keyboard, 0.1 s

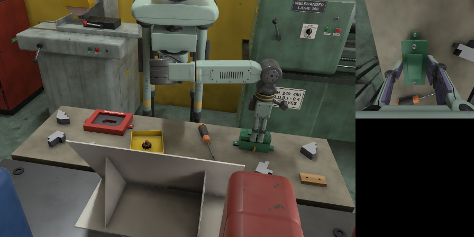R 317 627 902, 0 100 0, -17 0 -98, 54. Base. Camera 1594, 2 54 84, 100 -3 0

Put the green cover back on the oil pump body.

> f2 x9
